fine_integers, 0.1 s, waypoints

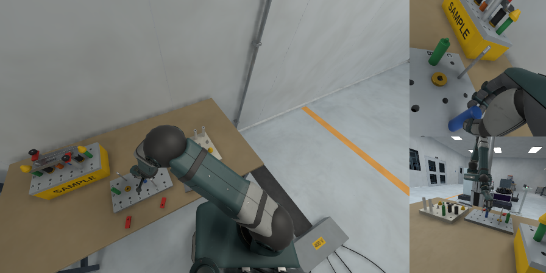R 322 527 88, 0 3 -100, 48 87 3, 14, tips 15 32 124, 24 61 125, 6 60 125. Base. Head 0 54. Camera 13 174 898, 59 0 -81, 0 -100 0
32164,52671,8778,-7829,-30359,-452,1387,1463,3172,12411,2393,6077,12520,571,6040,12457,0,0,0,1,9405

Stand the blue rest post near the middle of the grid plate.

32143,52629,8750,-7832,-30360,-449,0,1461,3474,12311,2343,5778,12420,571,5842,12407,0,0,-1,-62,9397
